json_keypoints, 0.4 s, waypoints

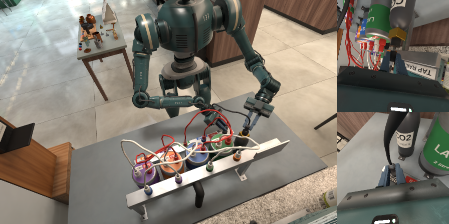R 438 58 77, 59 51 -62, 65 -76 -1, 16. L 547 84 222, 49 -72 -49, 82 57 0, 16. Base. Camera 869 -318 868, -63 11 -76, 30 95 -10
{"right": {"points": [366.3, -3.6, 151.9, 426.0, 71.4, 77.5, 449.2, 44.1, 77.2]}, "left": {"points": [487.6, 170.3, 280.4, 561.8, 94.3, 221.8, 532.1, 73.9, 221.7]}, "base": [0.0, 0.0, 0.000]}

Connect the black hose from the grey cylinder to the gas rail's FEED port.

{"right": {"points": [367.1, -5.0, 138.0, 430.8, 62.9, 61.6, 443.8, 47.3, 61.3]}, "left": {"points": [488.9, 170.6, 266.5, 554.9, 90.9, 204.8, 538.4, 79.6, 204.9]}}
